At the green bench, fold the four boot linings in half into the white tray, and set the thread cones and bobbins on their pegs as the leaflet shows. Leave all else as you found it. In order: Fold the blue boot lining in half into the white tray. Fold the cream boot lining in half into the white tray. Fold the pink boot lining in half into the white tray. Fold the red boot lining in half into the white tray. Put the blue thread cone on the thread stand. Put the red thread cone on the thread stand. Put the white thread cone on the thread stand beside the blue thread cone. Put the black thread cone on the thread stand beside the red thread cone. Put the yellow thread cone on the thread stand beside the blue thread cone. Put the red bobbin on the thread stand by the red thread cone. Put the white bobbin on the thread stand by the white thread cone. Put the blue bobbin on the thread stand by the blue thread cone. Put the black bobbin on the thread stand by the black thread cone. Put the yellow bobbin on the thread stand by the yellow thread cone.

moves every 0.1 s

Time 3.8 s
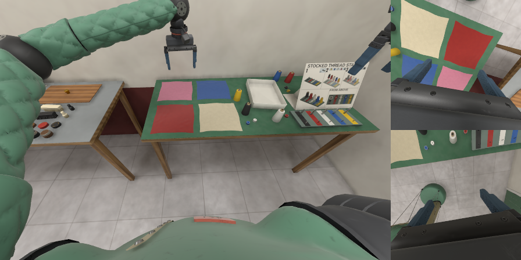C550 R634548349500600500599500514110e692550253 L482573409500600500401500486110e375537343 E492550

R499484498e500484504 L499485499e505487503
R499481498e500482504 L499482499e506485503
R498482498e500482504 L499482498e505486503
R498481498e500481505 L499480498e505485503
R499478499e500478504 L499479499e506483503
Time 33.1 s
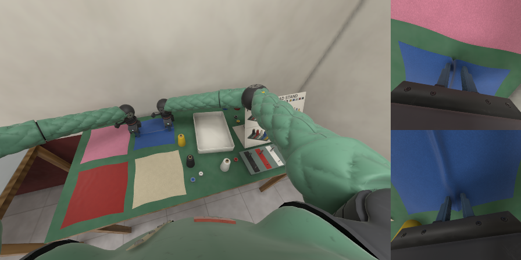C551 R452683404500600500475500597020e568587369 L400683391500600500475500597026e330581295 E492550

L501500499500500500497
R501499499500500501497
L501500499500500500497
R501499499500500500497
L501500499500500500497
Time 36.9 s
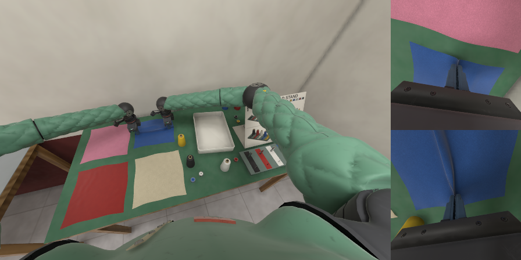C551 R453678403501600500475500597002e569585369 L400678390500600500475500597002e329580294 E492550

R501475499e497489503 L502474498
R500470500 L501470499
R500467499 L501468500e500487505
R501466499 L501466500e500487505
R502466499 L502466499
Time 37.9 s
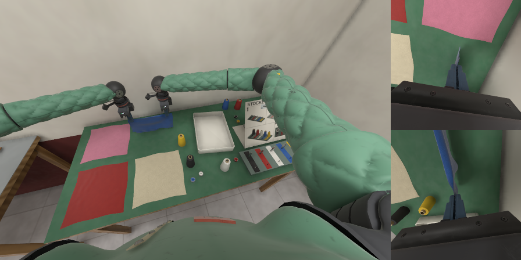C551 R454645403500600500477500597002e575567372 L401645391500600500477500597002e324566292 E492550

R505466498500502500500 L505466500500502500500e504488509
R506467498 L506467500500502501500
R506467498500501500500 L505466501500502501500
R505470498500501500500 L505470501
R504475498500502500500 L504475500500501500500
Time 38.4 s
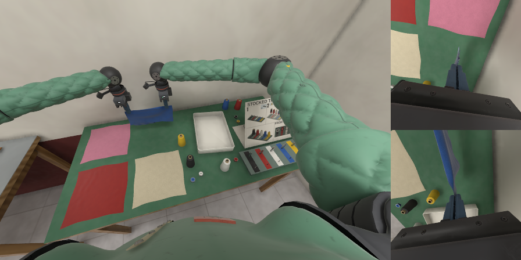C551 R456628403500600500479500598002e579559373 L403628391500600500480499598002e324560293 E492550

R503482498 L503482500
R503486499e496495501 L502486500
R502492499e494498501 L502492499
Re493501501
L502499499500501500500
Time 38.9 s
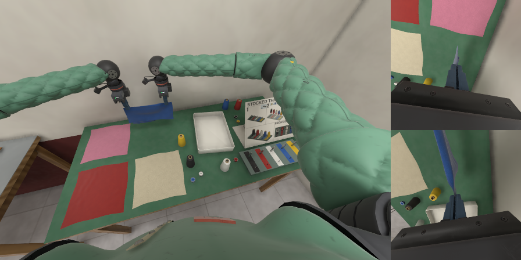C551 R457623402500600500480500598002e580555373 L404623392500600500480500598002e324558293 E492550

hold
L501498499500500500500
L501498499
hold
L502498499
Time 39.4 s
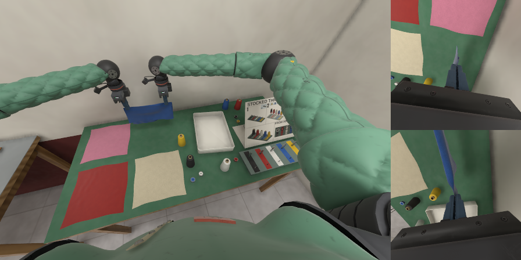C551 R457623402500600500480500598002e580555373 L404623392500600500481500598002e324558293 E492550

L503498499
hold
hold
hold
hold
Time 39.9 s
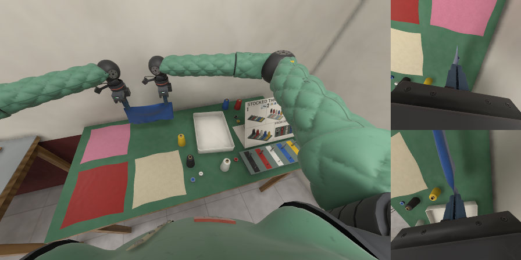C551 R457623402500600500480500598002e580555373 L404623392500600500481500598002e324558293 E492550

hold
hold
hold
hold
hold
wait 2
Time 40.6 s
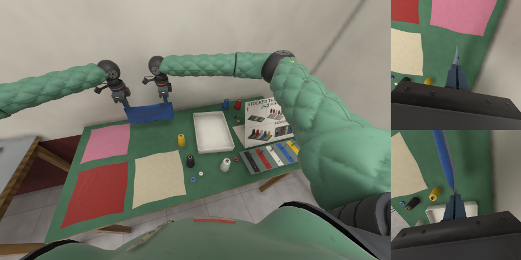C551 R457623402500600500480500598002e580555373 L404623392500600500481500598002e324558293 E492550

R506498497500502500500 L505498501500502500500
R511498496500504500500 L510497504500504500500
R517497495500507500500 L515497507500506500500
R521497493500509500500 L519497509500509500500e515500522
R525497492500511500500 L524497512500511500500
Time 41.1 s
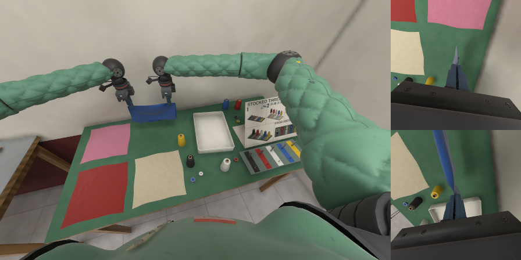C551 R463622400500600500490500599002e586555372 L410623395500600500490500600002e328558298 E492550

R529497490500512500500 L528496514500513500500
R531497489500514500500 L531497516500514500500
R529496490500514500500 L531496516501513500500
R528496490499514500500 L532496515501514500500
R528497489499514500500e522501493 L532496515501514500500e527501530
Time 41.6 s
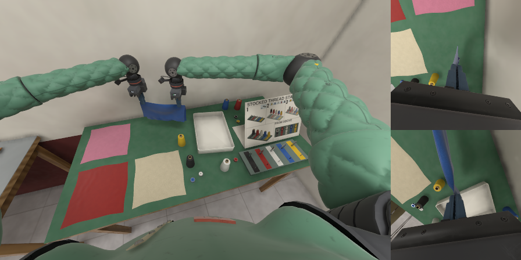C551 R477622395500600500515500599002e601556368 L425622403500600500515500599002e337559311 E492550

R528497490500513500500 L532496515500514500500e528499530
R527496490500513500500 L534496515500514500500
R526497490500514500500 L534497514500513500500
R526497490500514500500 L535497514501513500500
R526497490500514500500 L536497514501514500500
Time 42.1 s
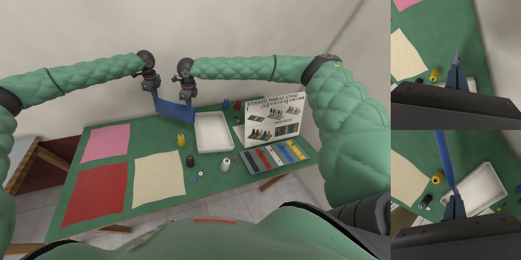C551 R491620390500600500540500592002e614555362 L442620412500600500540500592002e350557324 E492550

R524497490500514500500 L536497513501514501500e534501527
R524498490500514500500 L538497512500514500500e536501527
R524498490500514500500 L539498512500514500500e536503525
R524499489500514500500 L539499511500514500500e537505524
R523499490500513500500 L539498510501514500500e539504524
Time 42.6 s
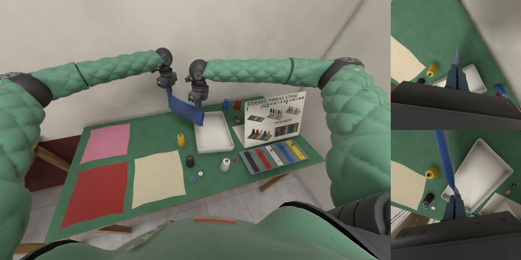C551 R504620386500600500562500578002e627555356 L462620419500600500562500578002e366557336 E492550

R521499490499513500500 L538499508501513500500e537505521
R521499490499513500500 L539500507501513500500e539505521
R521500489500513499500 L538500506500513500500e540505520
R520500490500513499500 L538499505500513500500e539505518
R519500490500513500500 L538500504500512499500e538506516
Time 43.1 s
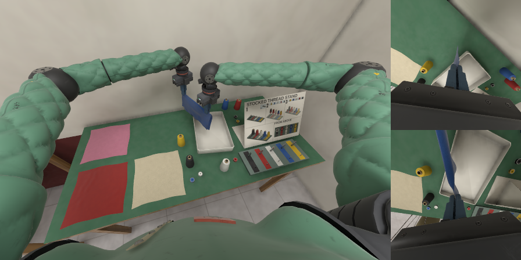C551 R516621381500600500579500561002e637555349 L483621423499600500579501561002e383558345 E492550

R519501490500512500500 L538501503501512499500e538506515
R519501490500512500500 L539500503501512500500e540505514
R519502490500512500500 L540502501500512500500e543507514
R519502491500512500500 L539502500500512500500e541506512
R519502491500512499500 L539502500501512500500e540506510
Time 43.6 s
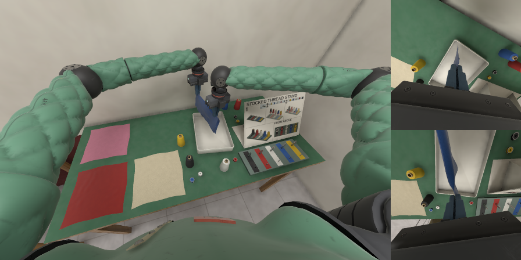C551 R526622376500600500591500542002e646556341 L504622425500600500591501541002e400558352 E492550

R518502491500512499500 L539502499501512499500e543506511
R518502491500511500500 L539502498500512499500
R518503492500511500500 L539503498500512500500
R518504493500512500500e513500487 L539503498501511500500
R518509494500511500500 L537508498501510500500
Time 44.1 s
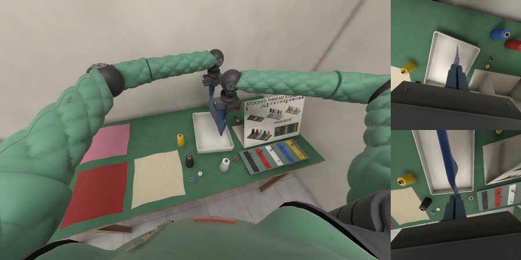C551 R535624373500600500597500523002e655556332 L524624425500600500597500522002e419559356 E492550

R517513495500509500500 L534514498500509500500
R514519496500506500500 L526520498500507500500
R511522498500504500500 L518522499501504499500e529515500
R509524499 L511523499e523516499
R506521500 L507521499e521515499
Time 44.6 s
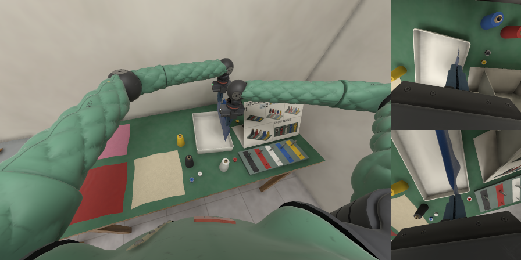C551 R544636372499600499599501510002e659560327 L539636425500600500600500510002e431566356 E492550

R504518499 L505518499500500500500
R504515499 L504514499
R503511499 L503511498
R502507499 L502507499
R500503499 L500502499
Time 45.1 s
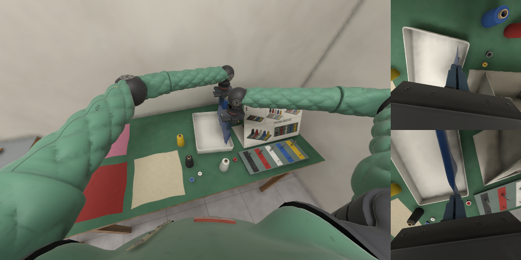C551 R546643372500600500599501510002e660563325 L541644425500600500600500510002e435570356 E492550

L499499499
hold
hold
hold
hold
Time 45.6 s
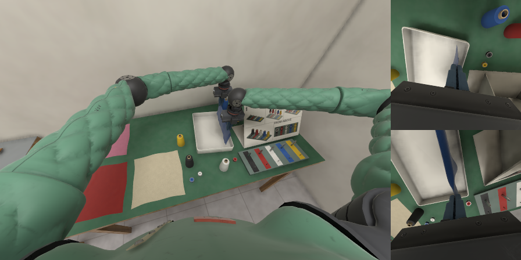C551 R546644372500600500599500510002e660563325 L541644425500600500599500510002e436570356 E492550

L499498498
R497498498 L498498498
hold
R498498499
hold
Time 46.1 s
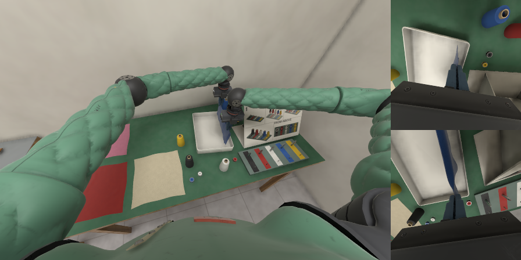C551 R546644372500600500599500510002e660563325 L541644425500600500600500510002e435570356 E492550

hold
hold
hold
hold
hold
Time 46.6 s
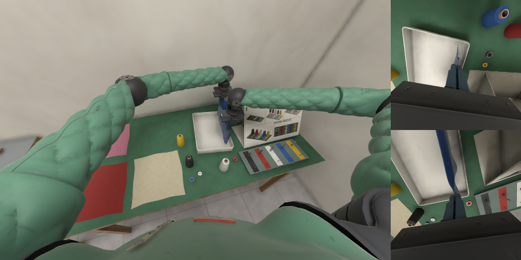C551 R546644372500600500599500510002e660563325 L541644425500600500599500510002e435570356 E492550

hold
hold
hold
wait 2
L498499498
R498502498 L497502498
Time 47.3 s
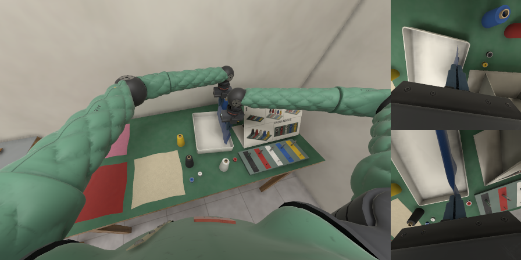C551 R545644372500600500599501510002e660563325 L541645425500600500600500510002e435570356 E492550

R495507498 L495506498
R492512498500500499500 L492511498
R489515498 L489515498500500499500
R487516498501500498500 L486516498500500498500
R485514497501500498500 L485515498500500498500
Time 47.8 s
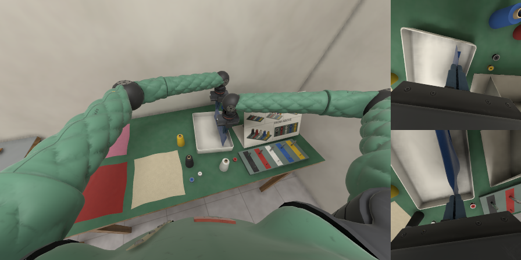C551 R541651371501600500599499510002e656567329 L536651425501600500599499510002e431575355 E492550

R484512497501500497500e482507517 L485512497500500497500e492510497
R484511497500500497500 L484510496500500497500
R483510497501500497500 L482510497501500496500
R482511497501500497500 L483511497501500496500
R483511497500500496500 L483511497500500496500
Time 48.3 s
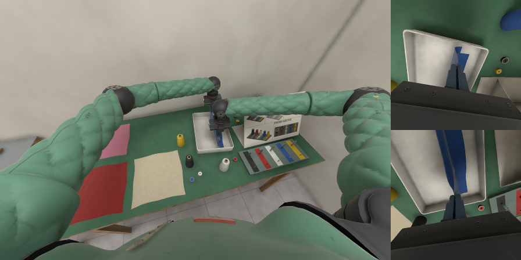C551 R532659370507600501599493510002e647571338 L528659424508600501599492510002e421579353 E492550

R483511497500500496500 L483510497500500496500
R484511497501500496500 L483511497501500496500
R484512497501500495500 L484512497501500496500
R484512497501500495500 L486511497500500496500
R485512497501500496500e475509515 L484512498500500496500
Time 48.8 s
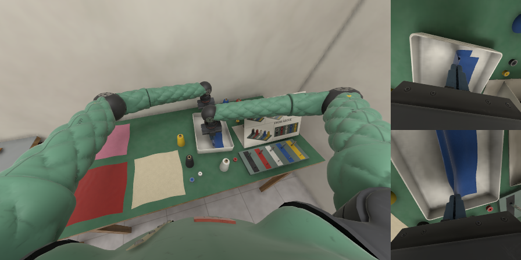C551 R524666369516599502598484510002e636576346 L520666423515599501598485510002e411585350 E492550

R486512497500500496500e477507514 L485513498501500495500
R486513497500500496500 L485514497501500495500
R485514497501500496500 L486513497501500496500
R487514498501500496500 L487513497500500497500
R488513498500500497500 L488513498500500497500e497511495
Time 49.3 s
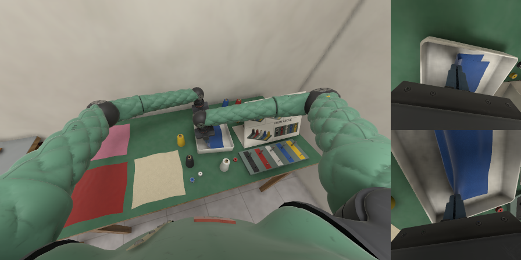C551 R518673369522597502597478510002e625581352 L513673422522598502597478510002e403591345 E492550

R490511498500500498500 L490511498500500497500
R492509498501500498500 L492509498501500498500
R493507498 L493507498501500499500
R495505499500500499500 L495505498500500499500
R496504499500500499500 L496503499500500499500
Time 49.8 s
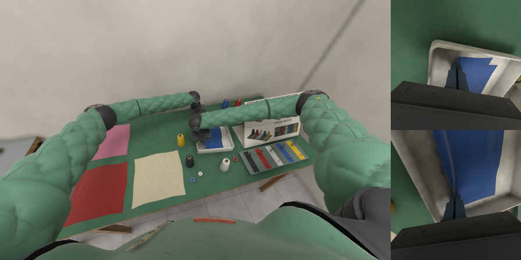C551 R514679369525597502596475510002e619585354 L509679422525597502596475510002e399594343 E492550

hold
hold
hold
R499498498500500500520 L499498498500500500520
hold
hold
